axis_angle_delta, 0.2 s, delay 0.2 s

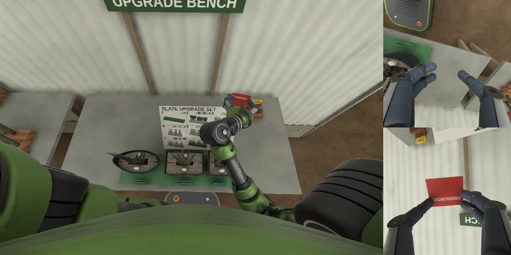R 480 -186 447, 89 -23 -39, 23 97 -4, 50, tips 0 -34 145, 12 33 147, -12 33 147. L 146 503 269, 16 2 -99, -17 99 -1, 40, tips 0 29 146, 12 -28 146, -12 -28 147. Base. Camera 93 1 995, 43 1 -90, 2 -100 0

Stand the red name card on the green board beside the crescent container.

right position: 0.1 -0.2 -0.1; rotation: 0.20 0.95 -0.25 0.1; gripper: 3.5; thumb: 0.0 0.5 -0.1; index: 0.0 -0.4 -0.1; middle: 0.0 -0.5 0.0
left position: 0.1 -0.2 0.1; rotation: 0.89 0.46 0.00 0.1; thumb: 0.0 -0.1 0.0; index: 0.0 -0.1 0.0; middle: 0.0 -0.1 0.0
base: -2.0 3.1 0.0
